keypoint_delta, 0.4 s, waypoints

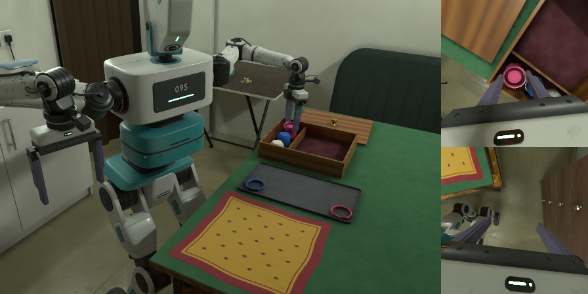R -337 538 793, 0 100 0, -74 0 -68, 128. L 325 697 1545, 0 100 0, 28 0 -96, 64. Base. Camera 766, 1 47 88, 100 -3 0

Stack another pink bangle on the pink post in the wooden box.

R500500500 L500533500503500485497500515 B500500500
